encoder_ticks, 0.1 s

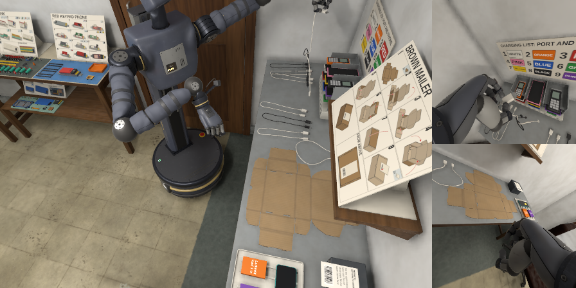R joints 74 30 -72 118 -136 99 -103, 505 -56 969, 0 0 -100, 100 0 0, 12, tips 17 28 106, 17 66 108, 6 44 74, -10 40 66, -22 39 60. L joints 145 74 -108 87 -119 114 -96, 451 594 1249, 24 -2 -97, -5 -100 1, 4, tips 20 -33 107, 19 -59 108, 6 -45 62, -10 -43 55, -22 -42 50. Torso joints 665. Base. Camera 1133 -464 1804, -54 34 -77, 60 80 -6
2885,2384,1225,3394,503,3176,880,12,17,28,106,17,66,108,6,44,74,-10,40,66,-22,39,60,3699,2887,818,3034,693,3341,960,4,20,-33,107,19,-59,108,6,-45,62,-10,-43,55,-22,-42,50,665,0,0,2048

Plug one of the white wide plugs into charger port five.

2886,2381,1224,3392,503,3177,880,12,17,27,106,17,66,108,6,44,73,-10,40,66,-21,39,59,3699,2888,818,3032,693,3339,958,0,20,-42,103,20,-51,103,6,-45,62,-10,-43,56,-22,-42,50,665,0,0,2048
